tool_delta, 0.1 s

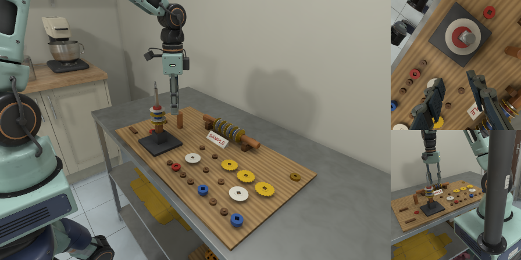R -69 319 718, 0 100 -1, -3 1 100, 41. Base. Camera 510, 0 50 86, 100 -1 0

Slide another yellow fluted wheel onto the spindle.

R461466517500500505526 B500500500
